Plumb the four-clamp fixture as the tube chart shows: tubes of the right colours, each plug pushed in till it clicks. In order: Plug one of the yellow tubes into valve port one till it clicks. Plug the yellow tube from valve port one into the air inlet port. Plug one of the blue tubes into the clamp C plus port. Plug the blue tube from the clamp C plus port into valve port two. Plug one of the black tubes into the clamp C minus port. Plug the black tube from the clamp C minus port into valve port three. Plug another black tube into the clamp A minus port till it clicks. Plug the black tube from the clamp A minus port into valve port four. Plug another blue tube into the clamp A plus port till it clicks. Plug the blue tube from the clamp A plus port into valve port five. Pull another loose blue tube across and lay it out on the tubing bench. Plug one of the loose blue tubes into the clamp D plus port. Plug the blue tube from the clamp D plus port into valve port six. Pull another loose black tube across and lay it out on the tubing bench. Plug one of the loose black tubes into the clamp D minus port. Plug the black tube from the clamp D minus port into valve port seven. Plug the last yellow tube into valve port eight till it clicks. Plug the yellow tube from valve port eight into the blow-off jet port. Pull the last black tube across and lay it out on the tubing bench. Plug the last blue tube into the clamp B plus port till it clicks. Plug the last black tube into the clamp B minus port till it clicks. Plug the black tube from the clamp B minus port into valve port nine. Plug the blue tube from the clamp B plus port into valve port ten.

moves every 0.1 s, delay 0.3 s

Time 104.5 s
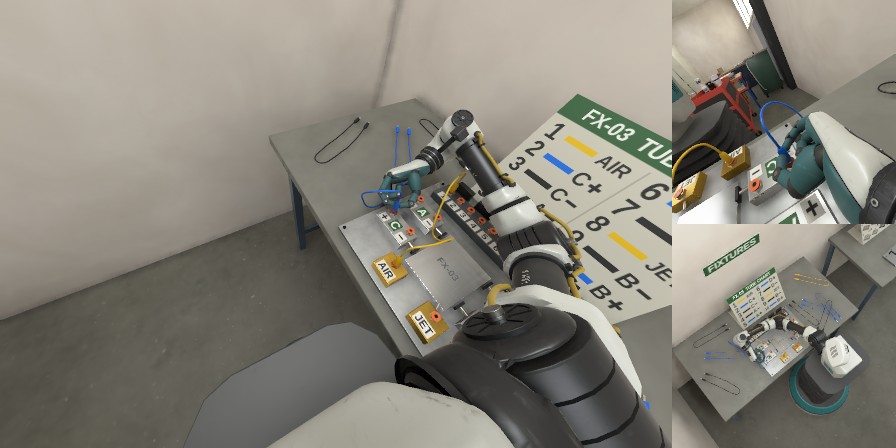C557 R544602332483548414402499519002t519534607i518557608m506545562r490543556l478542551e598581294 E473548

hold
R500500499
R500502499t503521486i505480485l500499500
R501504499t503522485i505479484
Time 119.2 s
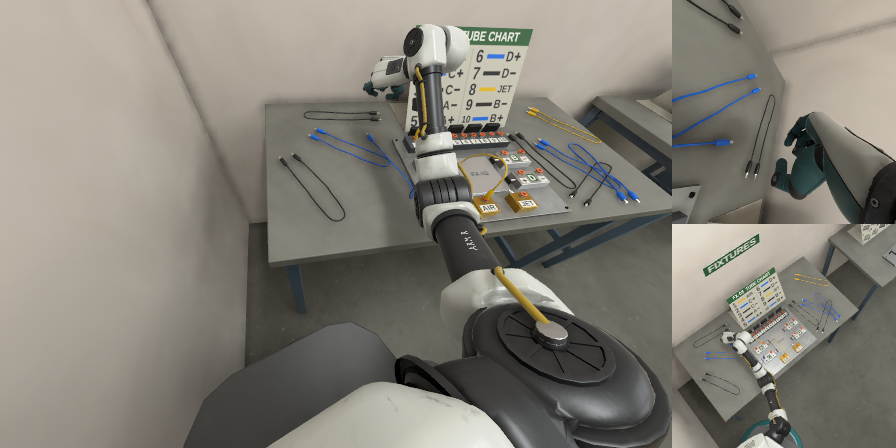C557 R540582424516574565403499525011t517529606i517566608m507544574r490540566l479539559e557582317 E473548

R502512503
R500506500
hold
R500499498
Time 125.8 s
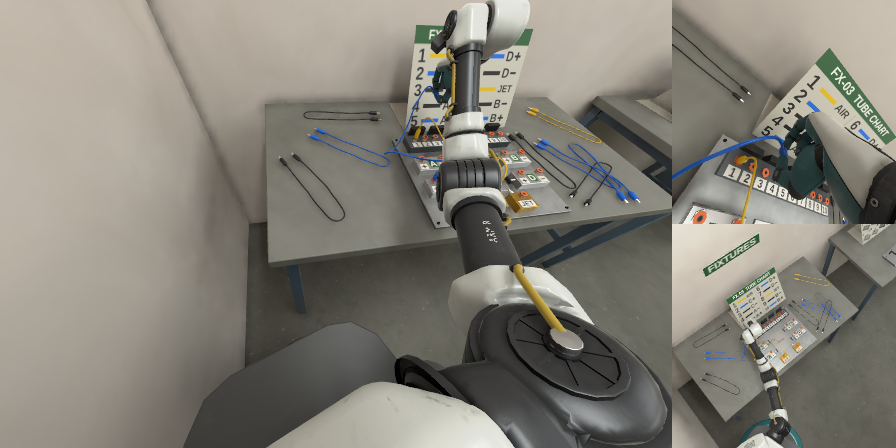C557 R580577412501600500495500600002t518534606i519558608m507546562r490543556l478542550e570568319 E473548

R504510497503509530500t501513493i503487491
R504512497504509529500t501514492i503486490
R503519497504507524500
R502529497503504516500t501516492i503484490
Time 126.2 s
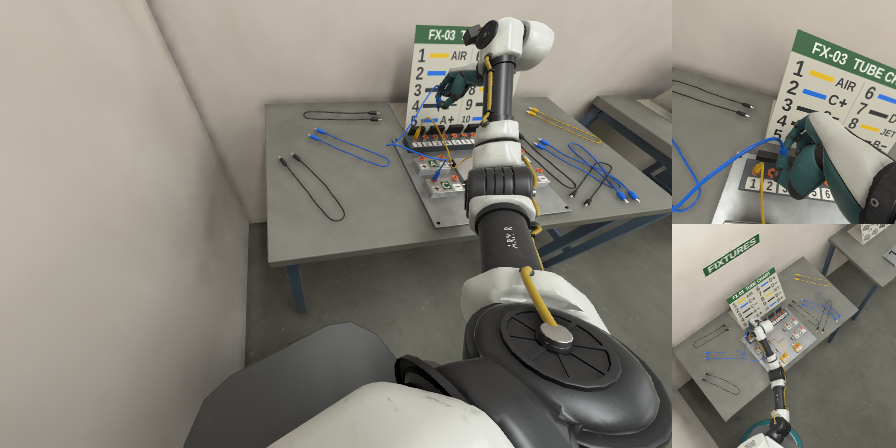C557 R581580412465594502507501600002t518534606i518558608m507545563r490543556l478542550e580568315 E473548

R501533498501502509500
R500529498t501514493i502486491
R499520498t501509496i502490494m500500499
R499511498t501506497i502492495
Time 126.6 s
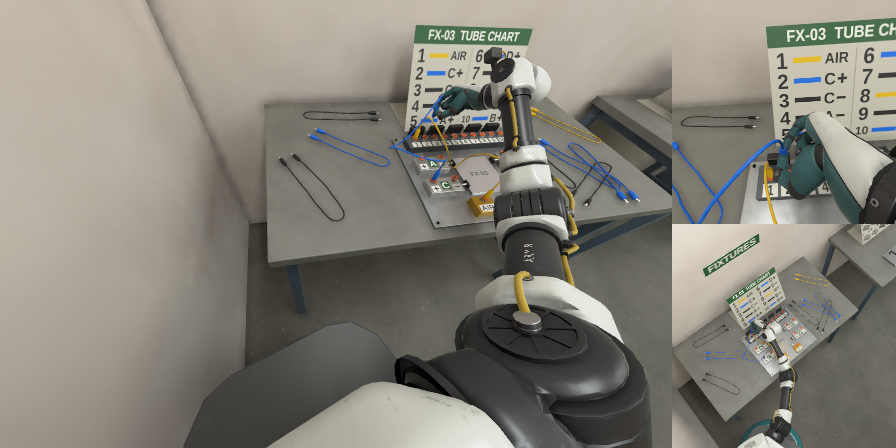C557 R581590412436576511517500599002t518534606i519558608m507546563r490543556l478542550e592572304 E473548

R500503498
hold
Ri500492495
R499498498
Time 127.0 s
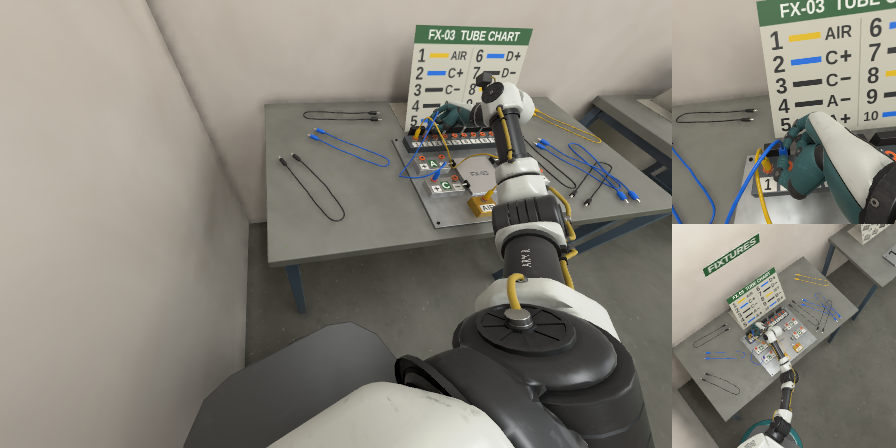C557 R581598412434575511517501598002t517535606i520558608m507546562r490543556l478542550e592574303 E473548

hold
R499498498501500500500
hold
hold
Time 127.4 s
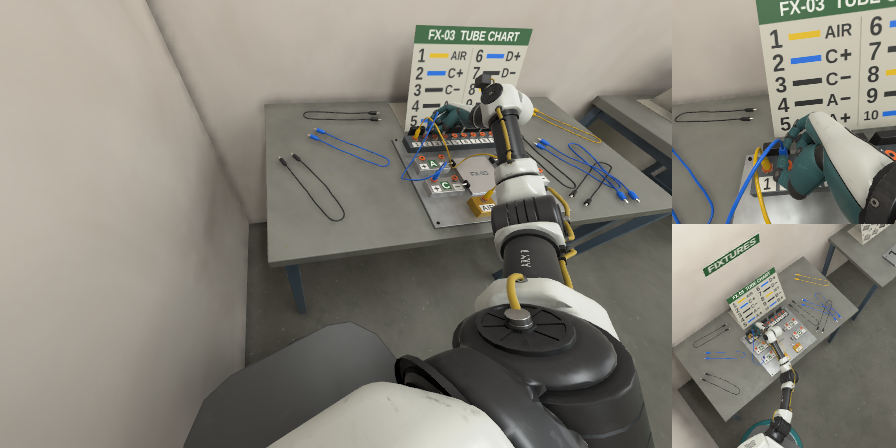C557 R581599412434575511517501598002t518534606i519558608m507546562r490543556l478542550e592574303 E473548

hold
hold
R499497497
R499497496
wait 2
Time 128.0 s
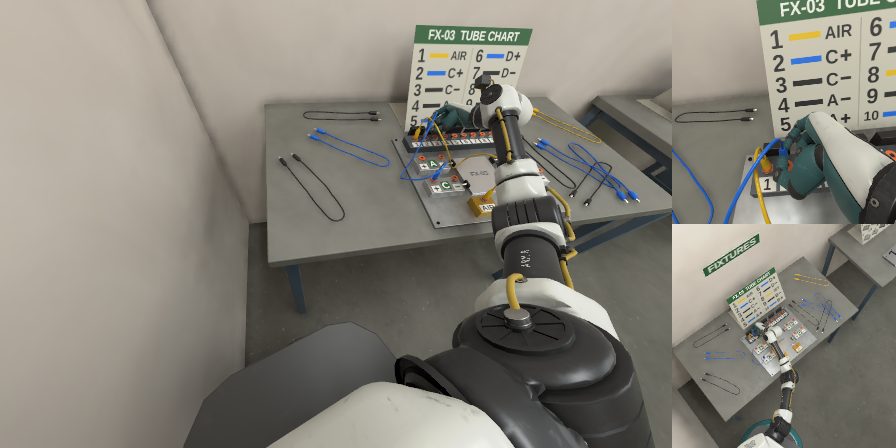C557 R581599412434575511517500598002t518534606i518558608m507546562r490543556l478542550e592574303 E473548

hold
hold
R500500498
R501502498501500500500
R502503498502500500500
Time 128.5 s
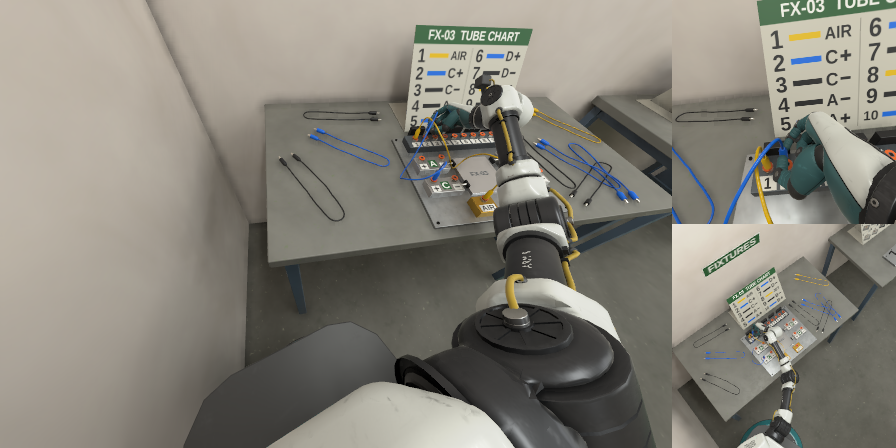C557 R581598411434575511517500598002t518534606i518558608m507546562r490543556l478542550e593574302 E473548

R502502498
R501502498501500500500
R500502498
R499502498
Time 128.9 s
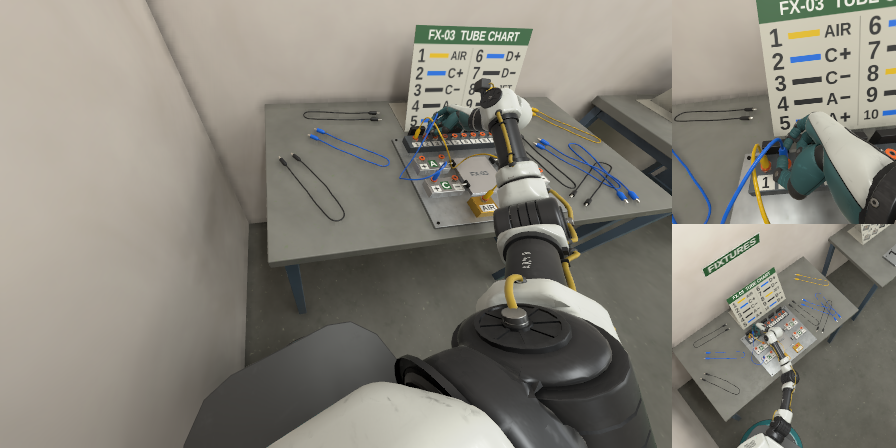C557 R582600412434574513517499598002t518534606i518558608m507546562r490543556l478542550e593575302 E473548

R499500499
R499499498t500508497i502491495m500500501
R499499497t500507497i502492495
R500499497
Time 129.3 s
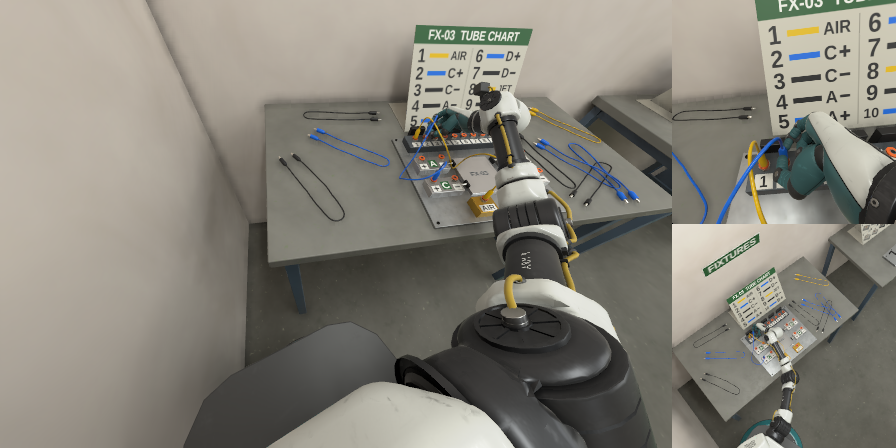C557 R582601412434574513517498599002t518534606i518557608m507546562r490543556l478542550e593575302 E473548

R500500498
hold
R499501498t501508497
R499502498t501510496i501490495
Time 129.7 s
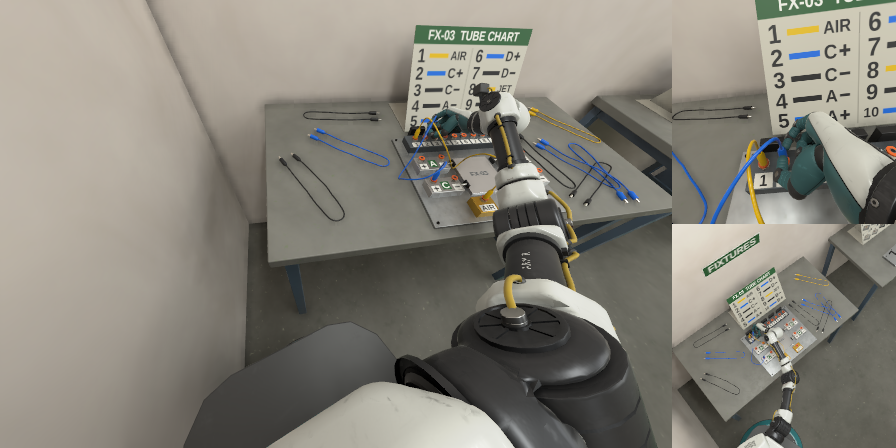C557 R582602412434574513517498599002t518534606i520557608m507546563r490543556l478542550e593575302 E473548

R499502498t501511495i501489494
Rt501513494i502488493
Rt501515493i502486492
R499501498t501516491i503485490
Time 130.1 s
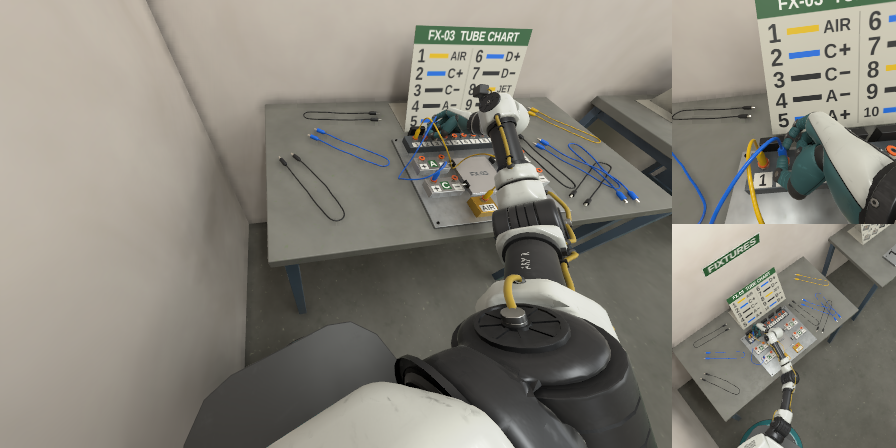C557 R582602412434574513517498599002t518534606i519557607m507546563r490543556l478542550e593575302 E473548

hold
hold
hold
R499501499t502521487i503481486
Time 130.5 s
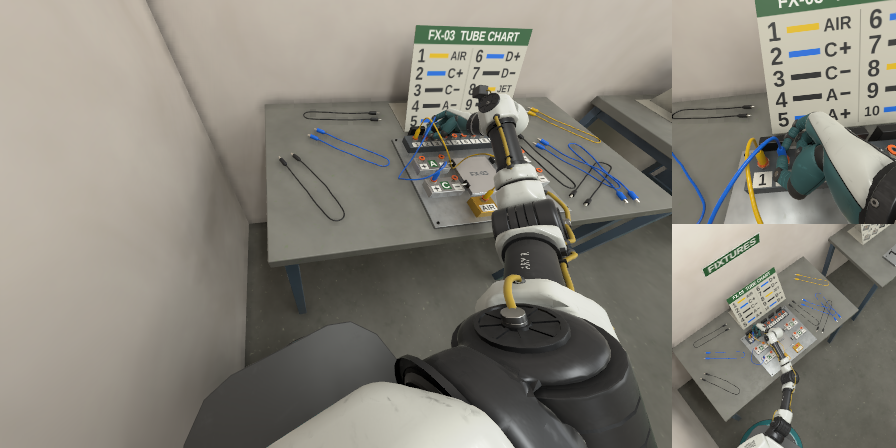C557 R582603412434574513517498599002t518534607i520557608m507546563r490543556l478542550e593575302 E473548

R499503499t503522486i504480485
R500506498t503523486
R500509498
R500511498
R499512498
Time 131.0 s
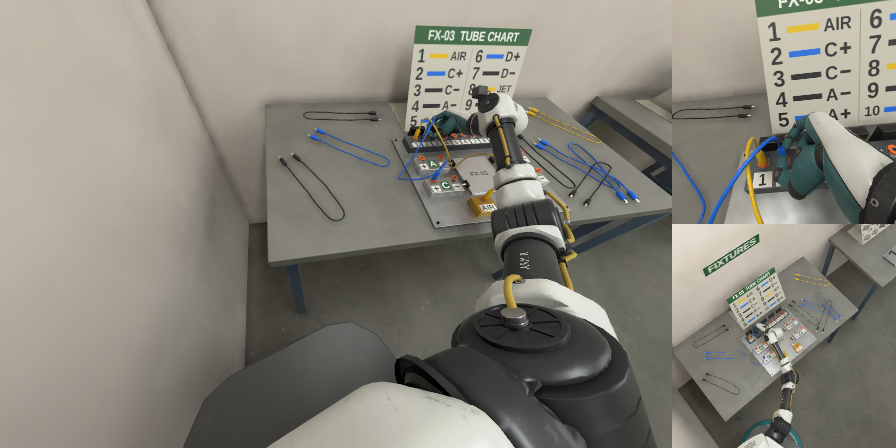C557 R582603412434574513517498599002t518534607i519557608m507546563r490543556l478542550e593576303 E473548

R498512498
R498511498
hold
Rt501523485i504481488
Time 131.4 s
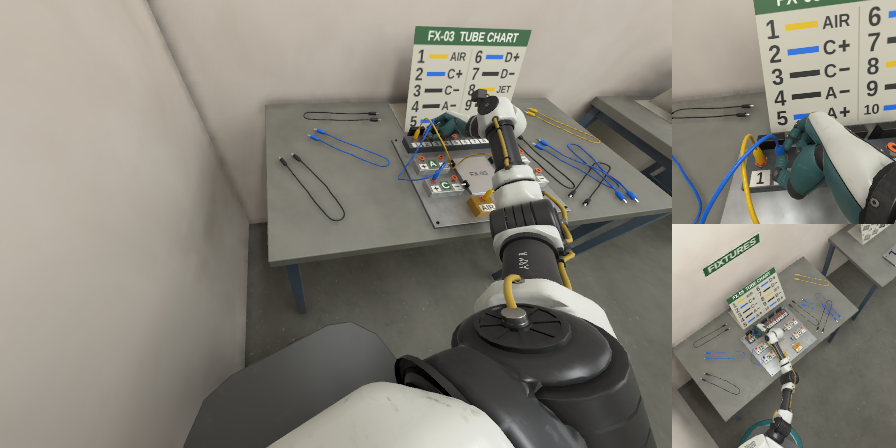C557 R583605412434574514517497598002t519534607i519556607m507546563r490543556l478542550e592576303 E473548

hold
hold
R498503498t500513493i502490495
R499499498500500500500t500499500i500499500
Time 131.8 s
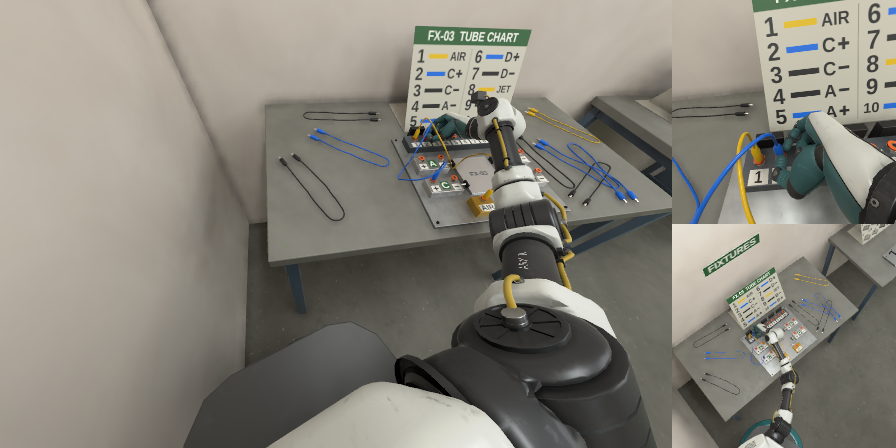C557 R583606412434574514517497598002t520534607i519556606m507546563r490543556l478542550e592576303 E473548

R499498498t500497500i500502500
R499497498500500499500t500496501i499503500
R498492498499500495500t500497500
R497486498498500491500t500499500
R497483498497500489500i500502500m500499502r500499502l500499501
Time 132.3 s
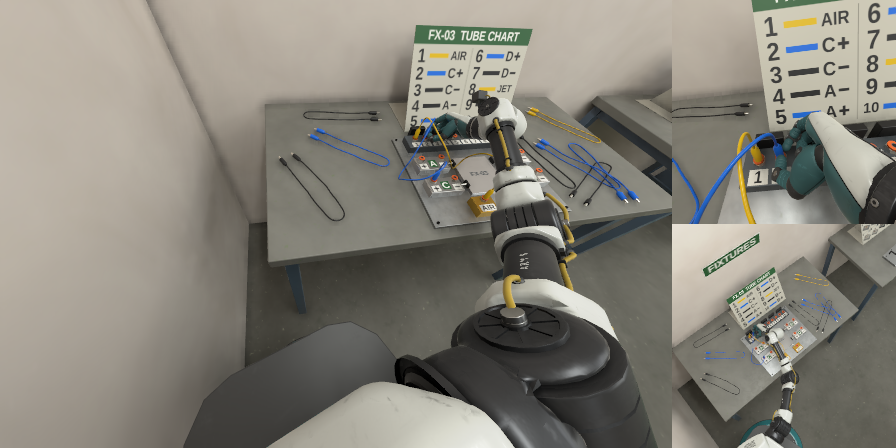C557 R584605412434574513518498598003t520532607i519556606m507546563r490543555l478542550e593576302 E473548

R497484498497500489500t499501500i500502501m500499505l500499503
R496485498497500489500i499503501m500500506r500499505l501498506
R496486499497500490500t498501499m500500506l500500504
R498490499498500493500m500500505r500499507l500499502
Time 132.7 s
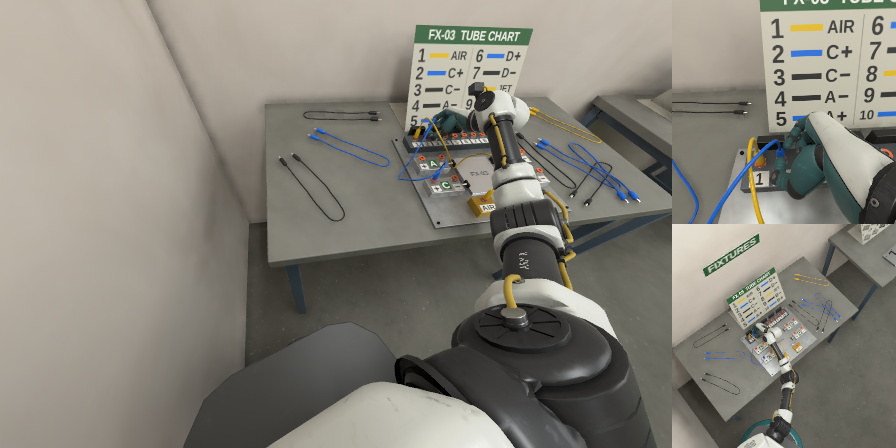C557 R583601411444582511518499598006t520531607i518559606m507545564r490542556l478541551e591576303 E473548

R499495498i500501501m500500502l500500502
Rm499500502r500498503
Rm499500502r500500502l501500503
hold
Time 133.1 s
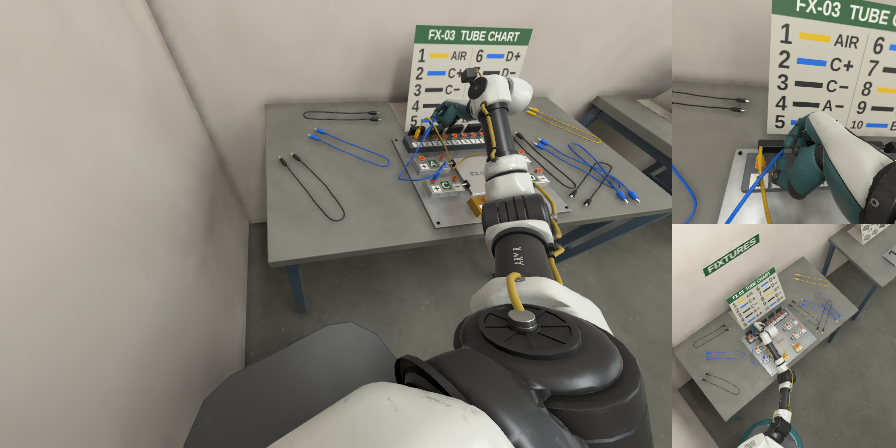C557 R583598412453588508518500598006t518532606i518562607m507544571r490541561l478540555e588576306 E473548

R499499498t500505500i500495500m500499502r500500501l501499502
hold
R498500497i501495499
Ri501494499
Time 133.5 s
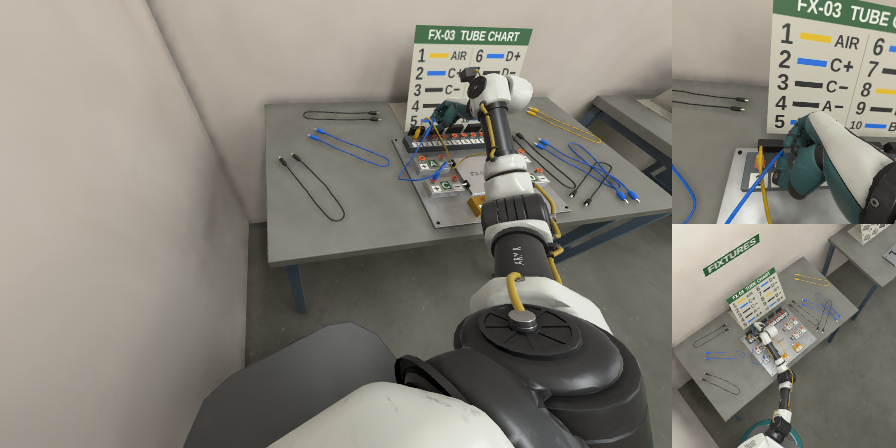C557 R583598411454588508517500598006t518532606i518563608m506544573r490540566l479540558e588576306 E473548

Ri501495500
Rt500496500i500495500
Ri500495500
hold
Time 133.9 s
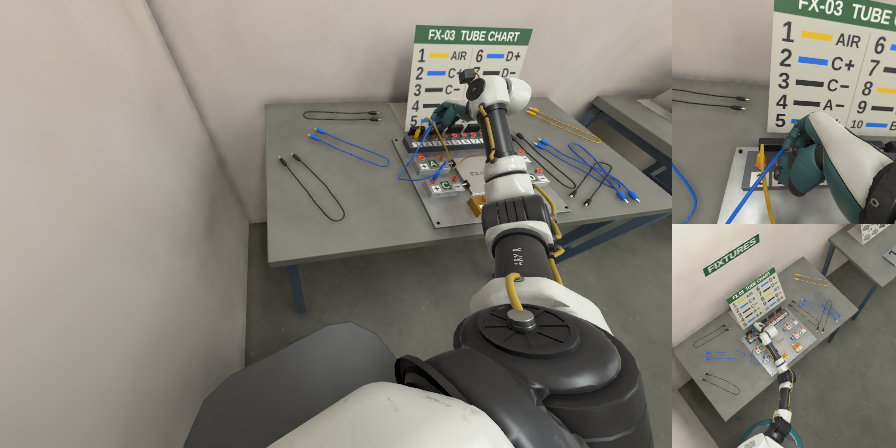C557 R582598411454588508517500598000t518537606i519556608m506543574r490540566l479539559e589576305 E473548

R500499498i501495499
R500500498t500503499i501496498
R500501499t501513494i502489492m500500498r500501498l500501498
R500503499t500504500i500497499m500500501r500501500l500500501
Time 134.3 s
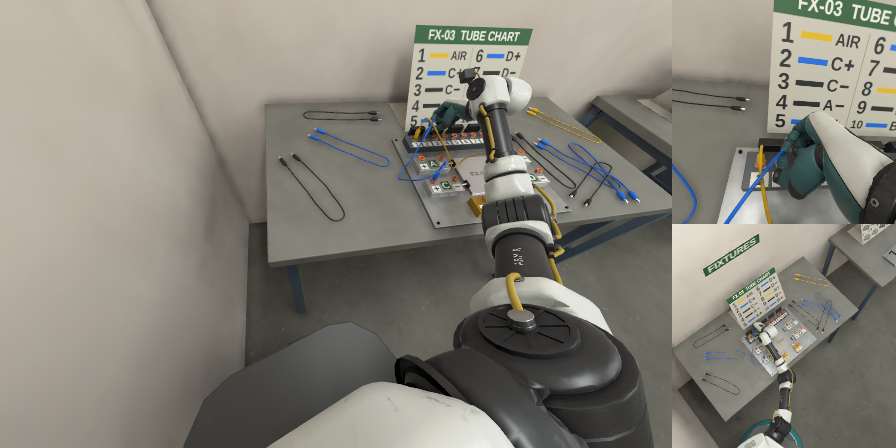C557 R583598411454588508517500598000t518533606i519551608m506543574r490540566l479539559e589576305 E473548

R500504499t500502500i500498499l500500501
R500506498t501510495i502490493m500500499r500500499l500500499
R499509498t502517491i504485489m500500497r500500497l501500497
R499510499t501513494i503487492
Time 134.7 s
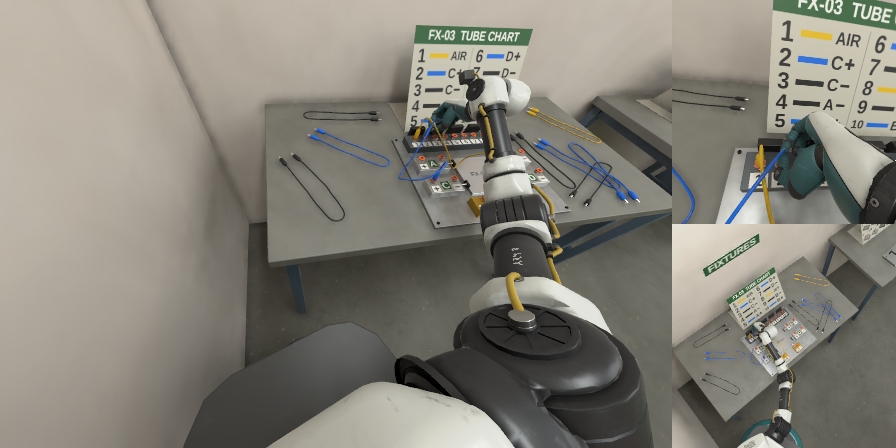C557 R583599412454588508518500598000t518535606i520550607m506543574r490541565l479539559e588576306 E473548

R499510499t501510496i502490494m500500497r500500497l501501498
R499510498t500507498i501493497m500500497r500500497l500501498
Rt500504499i501495498
Rt500503500i500496499m500500499r500501500
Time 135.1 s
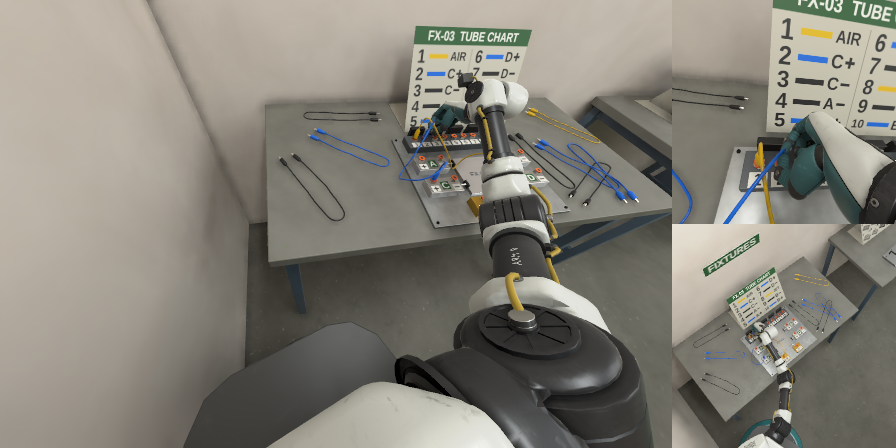C557 R583600413454588509517499598000t518536605i520550606m506543571r490541563l479539557e588577306 E473548

R498510499m500500501r500500501l500500501
hold
hold
R499503498500500500500r500500501l500500501
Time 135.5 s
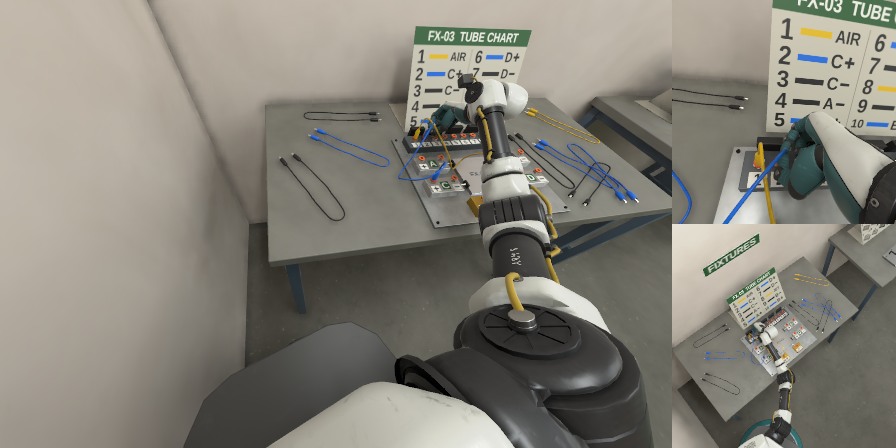C557 R583600413454588509518499598000t518536605i520550606m506543569r490541561l479540555e588577307 E473548

R499497498t500501500i500500501m500500502r500500502l500500501
R499496498t500496503i499509501l500500502
Rt500493503i498514501m500501503r500500502
R500497497t500492503i498514501m500500502r500500502l500500502
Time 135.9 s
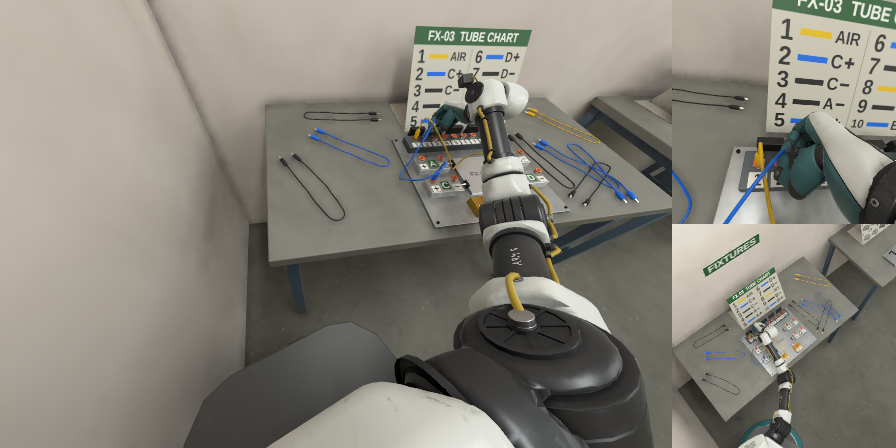C557 R583600412454588509518499598000t518536605i519550607m506543570r490541562l478540556e588577306 E473548

R501494497501500500500t500495500m500500502
R506485496t500499499i500503500m500500502
R510476495500499499500l501499501
R503467494500492496500
